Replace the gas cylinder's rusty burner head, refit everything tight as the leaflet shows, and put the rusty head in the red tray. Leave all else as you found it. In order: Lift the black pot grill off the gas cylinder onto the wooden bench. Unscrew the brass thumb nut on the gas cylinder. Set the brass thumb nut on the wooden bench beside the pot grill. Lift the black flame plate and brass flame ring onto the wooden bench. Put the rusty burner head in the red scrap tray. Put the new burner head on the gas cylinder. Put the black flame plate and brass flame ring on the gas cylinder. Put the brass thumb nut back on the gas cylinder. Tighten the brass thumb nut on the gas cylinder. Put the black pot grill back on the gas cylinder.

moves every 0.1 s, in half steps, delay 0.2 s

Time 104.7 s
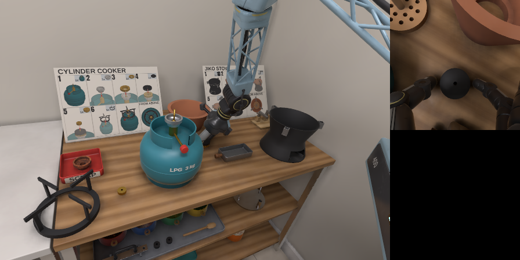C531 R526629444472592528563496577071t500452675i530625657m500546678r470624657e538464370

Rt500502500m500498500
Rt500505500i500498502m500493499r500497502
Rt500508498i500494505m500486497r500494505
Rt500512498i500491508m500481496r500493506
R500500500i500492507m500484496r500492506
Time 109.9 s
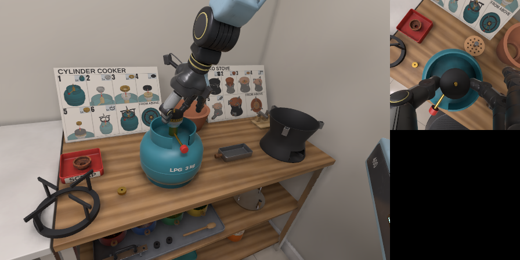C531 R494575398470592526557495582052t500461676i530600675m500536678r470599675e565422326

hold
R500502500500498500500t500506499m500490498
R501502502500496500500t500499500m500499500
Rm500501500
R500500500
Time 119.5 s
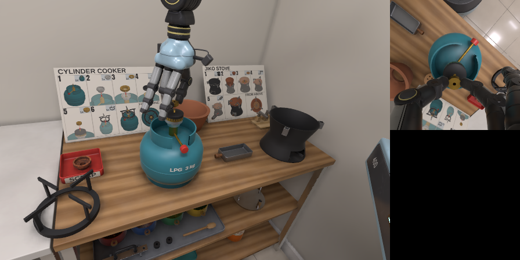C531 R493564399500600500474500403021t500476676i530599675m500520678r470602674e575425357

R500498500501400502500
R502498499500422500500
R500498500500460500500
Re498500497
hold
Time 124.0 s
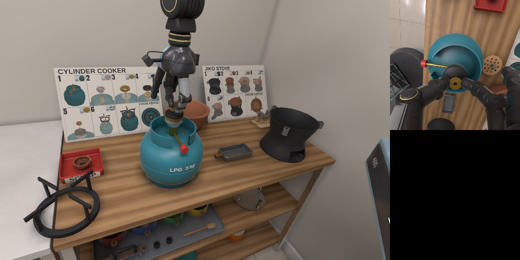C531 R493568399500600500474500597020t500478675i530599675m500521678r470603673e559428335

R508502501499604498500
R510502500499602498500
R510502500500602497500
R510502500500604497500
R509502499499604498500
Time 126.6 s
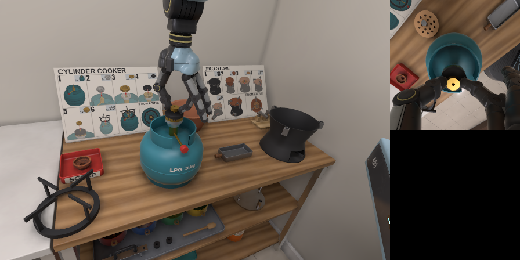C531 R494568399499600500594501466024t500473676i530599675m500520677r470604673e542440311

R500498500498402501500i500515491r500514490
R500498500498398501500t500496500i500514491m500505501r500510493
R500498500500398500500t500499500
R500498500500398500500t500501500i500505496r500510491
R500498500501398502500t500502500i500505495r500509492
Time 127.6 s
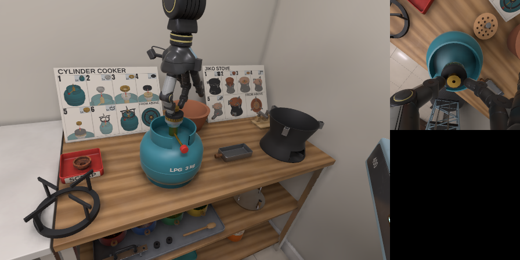C531 R494568399500600500527500596036t500469675i530623658m500528678r470622659e556429330

R499498498500398500500r500501499
R500500500498400501500i500503497
R501500502498400501500
R501498502498400501500
R500498500500398500500
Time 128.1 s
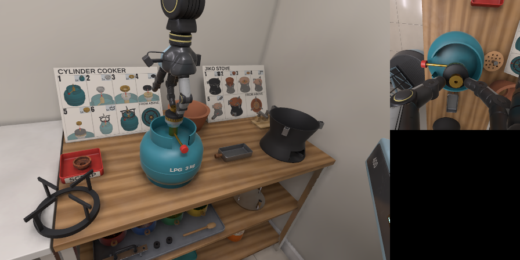C531 R494568399500600499440501580036t500469675i530622659m500528678r470625657e562427339

R502500499500398500500
R500500500500398500500
R500500500498400501500
R500498500498400501500e519498526
R501500502501398502500
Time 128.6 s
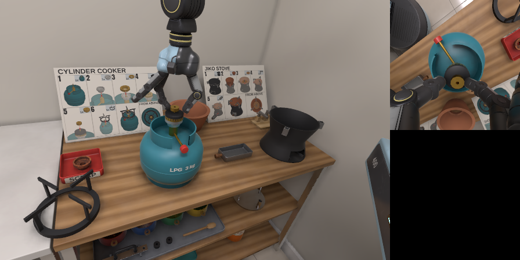C531 R494568399501600500400501502036t500469675i530622659m500528678r470625657e567426348

R500500500501398502500
R500500500500400500500
R501498502500402500500
R500498500500404500500
R502498499500404500500
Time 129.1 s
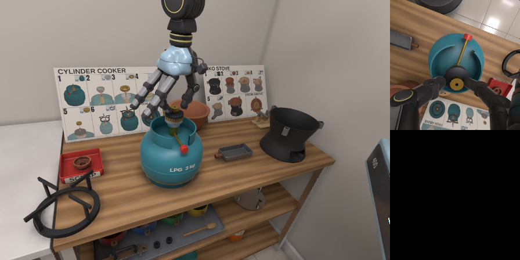C531 R495568399501600500437501423036t500469675i530622659m500528678r470625657e572425355

R500500500500404500500
R500500500498404501500
R500500500498402501500
R501500502500402500500e517504530
R500500500500400500500
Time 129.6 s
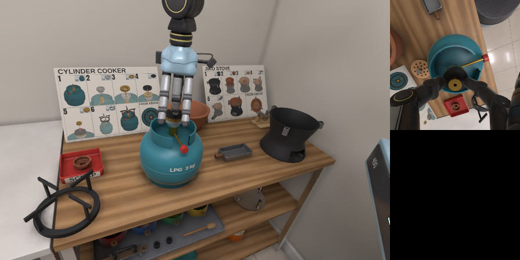C531 R495568399500600500518500402036t500469675i530622659m500528678r470625657e577426363

R499500498500420500500
R500500500500458500500
hold
hold
hold
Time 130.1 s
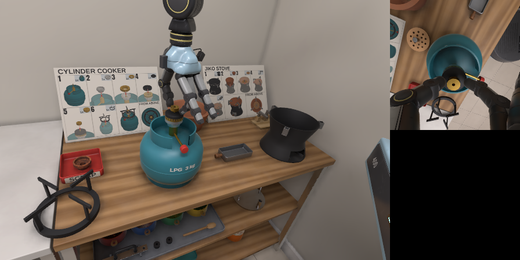C531 R495568399500600500573500431036t500469675i530622659m500528678r470625657e580427368

R498500501498504501500t500503501i500503498m500496500
R494500499498506501500t500506501m500494500
R493500500500508500500t500509500m500494500
R496500501500508500500t500506500m500494500
R497500500500508500500t500503500m500498500
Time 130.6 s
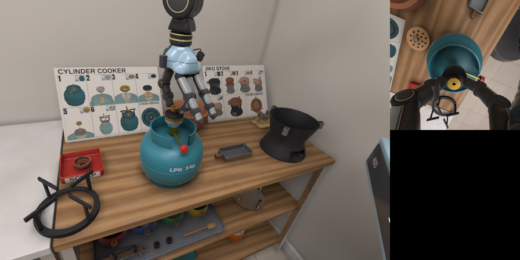C531 R494568399500600500571500429029t500472676i530624658m500524678r470625657e579427368

R499500498500514500500t500506498i500498502m500488496r500497502
R499500498500544500500t500513494i500493506m500477490r500493506
R500500500500578500500t500519492i500493506m500470486r500493506
R500500500500598500500i500492506r500492506
R500498500500602500500i500492506m500471487r500492506
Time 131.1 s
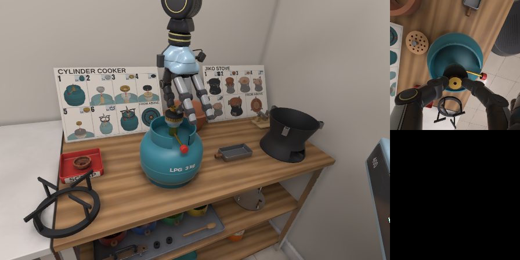C531 R493568399500600500552500415021t500477675i530621660m500521678r470620661e578427365

R498498501500602500500i500492506r500492506
R498498501500602500500i500492505r500492505
R498498501500602500500i500492505r500492505e478496462
R500498500500602500500i500492505r500492505
R500498500499602498500i500492505r500492505
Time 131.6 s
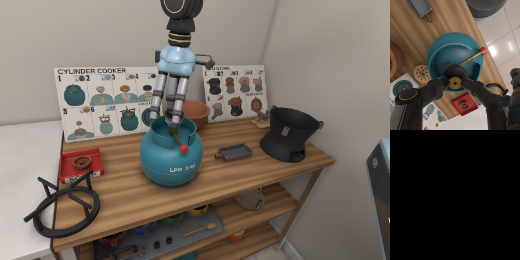C531 R493568399500600500465500406020t500477675i530608669m500521677r470608670e573426357

R500498500499602498500i500492504m500472488
R498498501500600500500
R500498500500600500500
R500498500500602500500i500497501
R498498501499602498500
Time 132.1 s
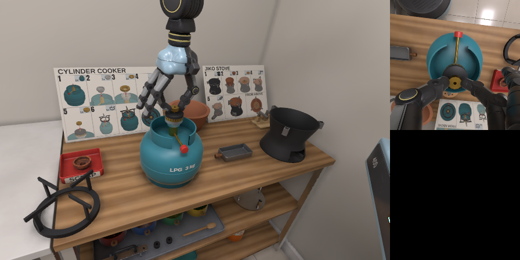C531 R493568399499600500402499479020t500477675i530597675m500521677r470599675e568426349

R500498500499602498500
R498498501500602500500e475506461
R500498500502602499500
R500498500502600499500
R500498500499600498500
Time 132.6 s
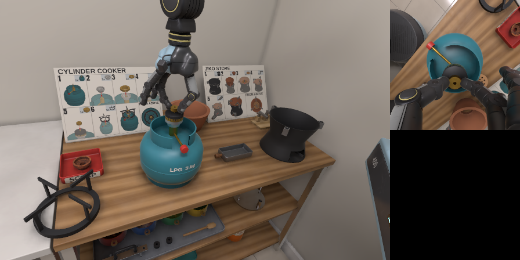C531 R493568399499600500423500564020t500477675i530595676m500520677r470599675e562427340

R500498500499602498500
R500500500499602498500
R500498500500602500500
R500498500500602500500
R500498500500602500500
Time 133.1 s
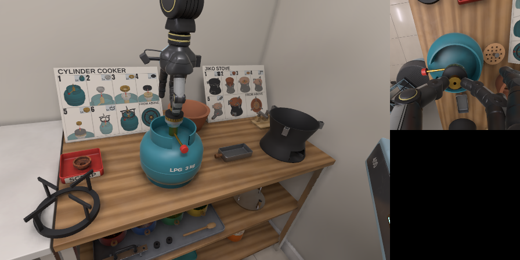C531 R493568399500600499494501600020t500477675i530595676m500520677r470599675e556429332

R500500500499600498500e470518458
R500500500499600498500
R498498501500602497500
R500498500502602499500
R500500500500602500500
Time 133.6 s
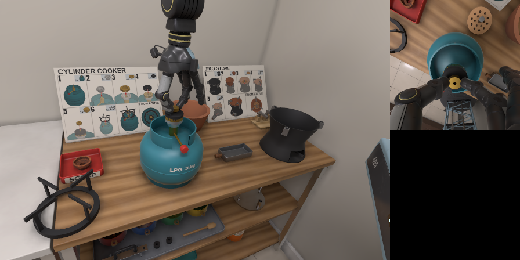C531 R493568399500600499575501566020t500477675i530595676m500520677r470599675e549433322

R500500500500602500500
R500500503499602498500
R498498501500598500500
R498500501500568500500
R500498500500530500500
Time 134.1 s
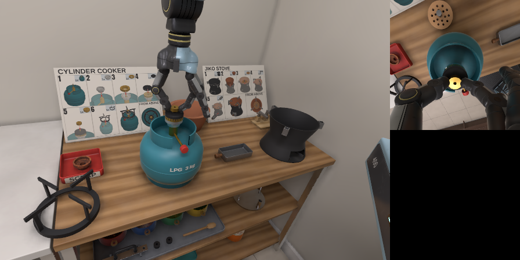C531 R493568399500600499598500482020t500477675i530595676m500521678r470599675e542440312

hold
hold
R500500500500496500500t500515495m500475490
R500500500500494500500t500506498m500489497
R500498500500492500500t500499500m500500501
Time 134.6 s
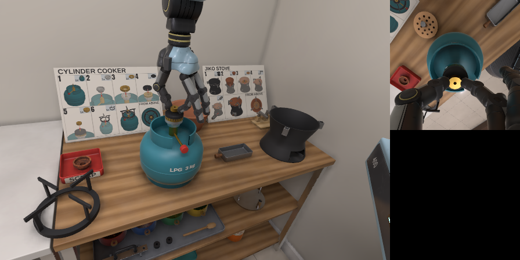C531 R493568399500600500592500460020t500477675i530595676m500521678r470599675e541441311

Rm500501500
R500500500500494500500
R500502500500488500500t500499500m500500499
R501500502500456500500t500498499m500501499
R501500502501420502500t500494499i500507497m500505499r500506497e521480526
